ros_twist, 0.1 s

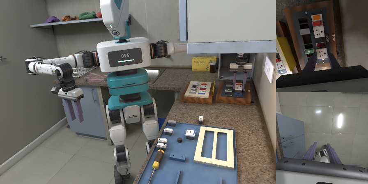R 420 -301 174, 0 0 -100, -61 -79 0, 46. L 176 744 86, 0 0 -100, 56 83 0, 44. Base. Camera 1340 -58 666, -92 8 -39, 14 98 -11

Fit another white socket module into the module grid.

right_twist: {linear: {x: 0.000, y: 0.000, z: 0.000}, angular: {x: 0.00, y: 0.00, z: 0.00}}
right_gripper: {position: 0.046}
left_twist: {linear: {x: -0.005, y: -0.003, z: -0.037}, angular: {x: 0.00, y: 0.00, z: 0.00}}
left_gripper: {position: 0.034}
cmd_vel: {linear: {x: 0.000, y: 0.000}, angular: {z: 0.00}}
